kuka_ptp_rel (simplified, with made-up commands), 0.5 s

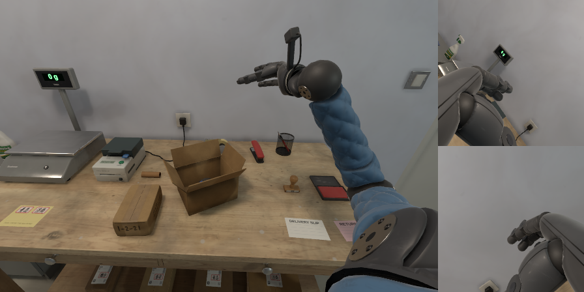R joints 20 60 31 132 31 -87 111, 463 -512 456, 95 18 -26, 20 -98 6, 82, tips 17 -2 124, 28 96 125, 6 97 125, -17 97 121. L joints 66 33 -28 132 -132 72 -62, 469 54 485, 21 -96 -15, -98 -22 0, 96, tips 17 13 122, 29 -106 124, 6 -107 125, -18 -107 121. Torso joints 411. Camera 110 -63 559, 64 -59 -50, -68 -74 0

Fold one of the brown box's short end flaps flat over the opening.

R: PTP_REL {A1 -12.12, A2 -5.71, A3 6.24, A4 -13.15, A5 14.65, A6 13.96, A7 -27.42}
R: GRIP(67.2)
R: SET_thumb({thumb_x 0.2, thumb_y 4.7, thumb_z -0.1})
R: SET_index({index_x -0.8, index_y -8.6, index_z -0.2})
R: SET_middle({middle_x 0.0, middle_y -8.0, middle_z 0.0})
R: SET_ring({ring_x 0.7, ring_y -8.1, ring_z -0.1})
